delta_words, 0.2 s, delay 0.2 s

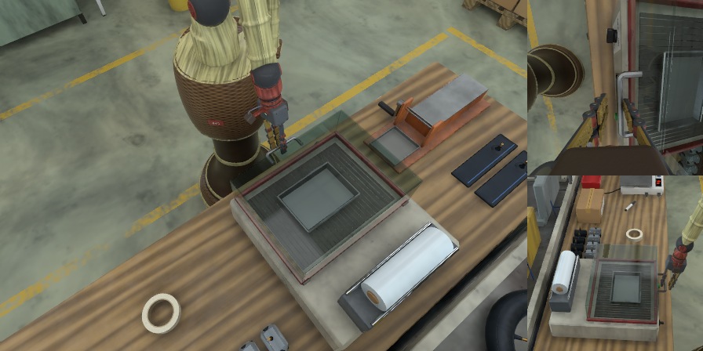R 19 915 656, 13 98 -18, 58 -22 -79, 30. Camera 1084, -3 86 51, 100 4 0

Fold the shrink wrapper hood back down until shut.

R left 5 up 38 away 6 tipaway 0
